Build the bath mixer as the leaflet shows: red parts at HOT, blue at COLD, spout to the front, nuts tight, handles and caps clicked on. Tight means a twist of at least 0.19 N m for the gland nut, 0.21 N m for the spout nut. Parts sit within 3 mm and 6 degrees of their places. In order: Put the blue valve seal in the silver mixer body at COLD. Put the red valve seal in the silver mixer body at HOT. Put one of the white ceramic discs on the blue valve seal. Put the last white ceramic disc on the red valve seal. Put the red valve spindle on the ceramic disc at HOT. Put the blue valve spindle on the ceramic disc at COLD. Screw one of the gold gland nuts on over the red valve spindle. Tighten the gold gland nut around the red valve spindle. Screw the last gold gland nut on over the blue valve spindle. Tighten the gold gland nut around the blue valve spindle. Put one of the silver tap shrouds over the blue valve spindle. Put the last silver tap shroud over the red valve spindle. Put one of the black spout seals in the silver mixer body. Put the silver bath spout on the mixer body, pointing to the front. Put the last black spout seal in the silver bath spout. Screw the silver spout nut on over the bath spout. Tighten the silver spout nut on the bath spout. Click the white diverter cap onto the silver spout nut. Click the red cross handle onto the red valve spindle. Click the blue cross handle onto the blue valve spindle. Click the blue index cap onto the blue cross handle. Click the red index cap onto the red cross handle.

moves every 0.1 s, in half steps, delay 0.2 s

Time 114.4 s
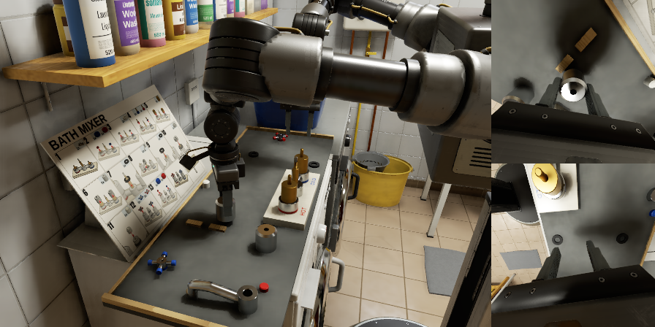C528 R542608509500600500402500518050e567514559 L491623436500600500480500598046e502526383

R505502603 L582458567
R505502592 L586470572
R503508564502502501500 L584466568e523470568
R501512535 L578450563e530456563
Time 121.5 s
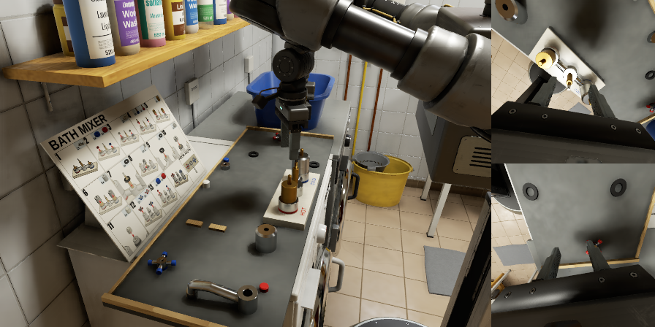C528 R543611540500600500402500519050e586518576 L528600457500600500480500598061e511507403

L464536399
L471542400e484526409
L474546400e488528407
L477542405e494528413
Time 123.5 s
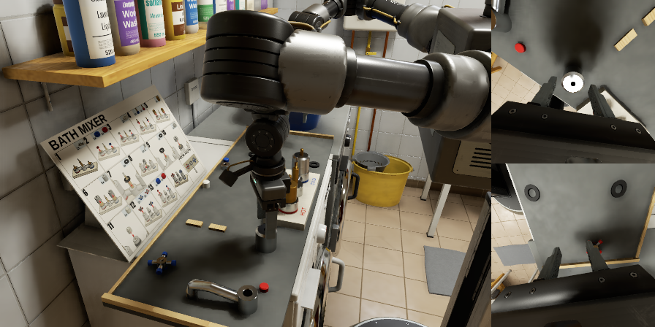C528 R544611538499600500402499519047e586518576 L513623413500600500480500598061e503524361

R524552409 L500514500
R525550408498498499500e431532448 L501506498500500500477
R531544416
R538536429
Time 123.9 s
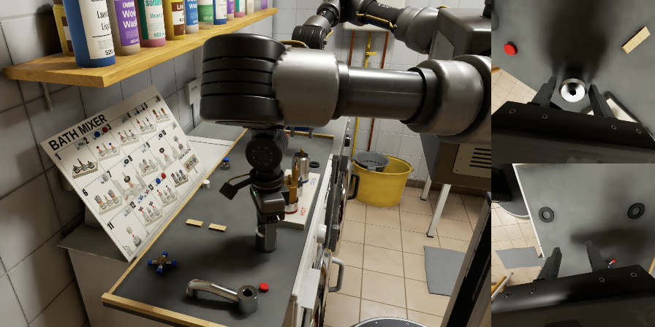C528 R548619523500600500402500519047e575524570 L513629413500600500480500598061e502529362

R534528452500500500500
R522520472
R511514488
R505508497 L500496500500500500491
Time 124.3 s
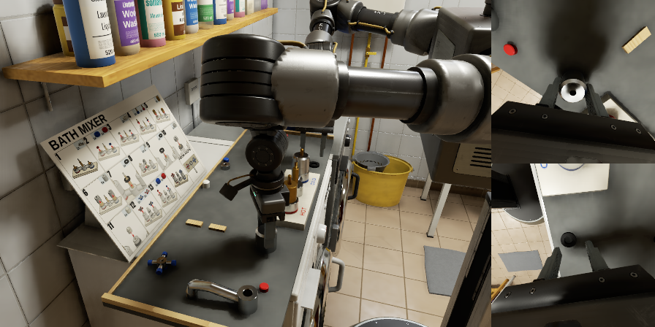C528 R554627509500600500402500518047e565529561 L513629413500600500480500598046e502529362

L500486500
L500470503
R500500500 L502444513e508452507
L506424524e511434518
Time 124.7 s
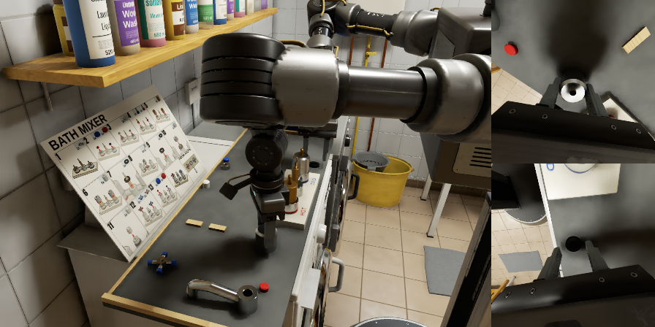C528 R556629507500600500402500519047e564531560 L513628413500600500480500598045e502528361

L510412543
L515412559
L520416568
L527420569500500500500
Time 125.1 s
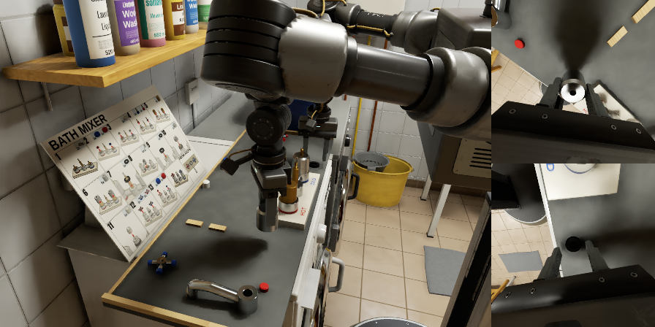C528 R555629507500600500402500518047e564531560 L514615417500600500480500598045e504517364

L534426564
L539434561
L545464555
R500500500 L546494551
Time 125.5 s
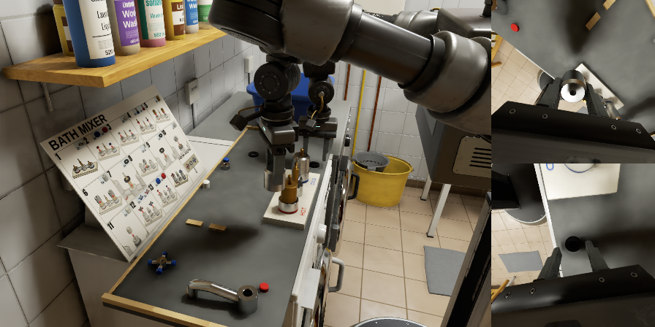C528 R555629507500600500402500518047e564531560 L519598431500600500480500598045e507505376

L535528536e502512555
L521548521
L509548508
L503536500
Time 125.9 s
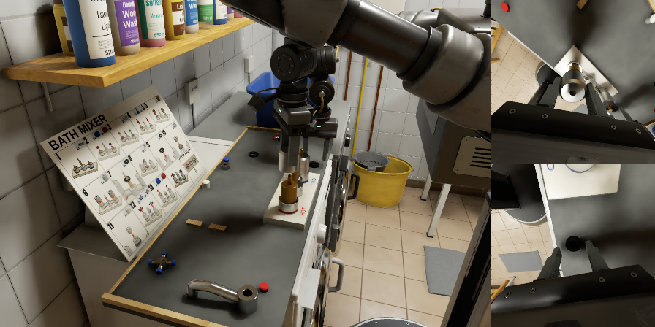C528 R556629507500600500402500518047e564531560 L527596441500600500480500598045e509502387

L498520499
L500512500
hold
hold
